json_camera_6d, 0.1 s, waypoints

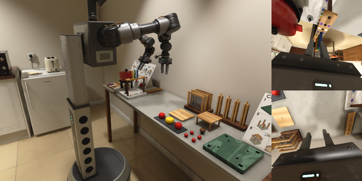R 239 -152 1373, 1 94 33, -57 -27 78, 40. L 34 -204 1545, -49 87 -8, 58 26 -77, 21. Base. Camera 587, 0 -94 -33
{"right": {"position": [0.239, -0.152, 1.373], "rotation": [-0.821, 0.194, -0.536, -0.571, -0.268, 0.776], "gripper": 0.040}, "left": {"position": [0.034, -0.204, 1.545], "rotation": [0.651, 0.421, 0.631, 0.582, 0.256, -0.772], "gripper": 0.021}, "base": [0.000, 0.000, 0.000]}

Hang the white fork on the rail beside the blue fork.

{"right": {"position": [0.239, -0.153, 1.374], "rotation": [-0.826, 0.196, -0.528, -0.563, -0.277, 0.779], "gripper": 0.040}, "left": {"position": [-0.008, -0.245, 1.609], "rotation": [0.654, 0.425, 0.625, 0.574, 0.259, -0.777], "gripper": 0.021}, "base": [0.000, 0.000, 0.000]}
